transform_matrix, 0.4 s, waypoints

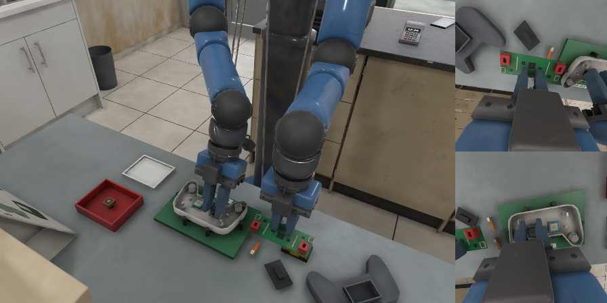R 542 110 922, 35 0 -94, 0 -100 0, 21. L 529 265 948, 0 0 -100, 0 -100 0, 17. Base. Camera 934 371 1472, -67 -38 -64, -50 87 0
right matrix: 0.937 0.000 0.350 0.542 0.000 -1.000 0.001 0.110 0.350 -0.001 -0.937 0.922; gripper: 0.021
left matrix: 1.000 0.003 -0.001 0.529 0.003 -1.000 -0.001 0.265 -0.001 0.001 -1.000 0.948; gripper: 0.017
base: 0.000 0.000 0.000

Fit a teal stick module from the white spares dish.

right matrix: 0.939 0.000 0.344 0.542 0.001 -1.000 -0.002 0.110 0.344 0.003 -0.939 0.910; gripper: 0.000
left matrix: 1.000 0.012 0.002 0.529 0.012 -1.000 -0.003 0.265 0.002 0.003 -1.000 0.948; gripper: 0.000
